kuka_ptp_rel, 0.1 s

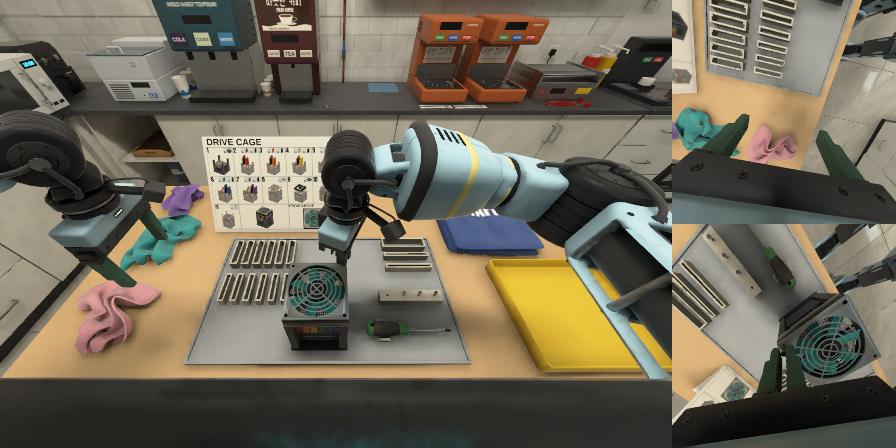R joints 98 17 -84 104 -92 95 -158, 392 -15 209, 0 1 -100, -91 42 0, 8. L joints 136 70 -121 122 -80 86 -42, 366 347 244, 0 1 -100, -100 1 0, 93. Torso joints 501. Base. Head 0 46. Camera 115 0 587, 69 0 -72, 0 -100 0

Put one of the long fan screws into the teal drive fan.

R: PTP_REL {A1 -0.33, A2 0.19, A3 -0.25, A4 0.12, A5 -0.34, A6 -0.29, A7 -2.38}
R: GRIP(0.2)
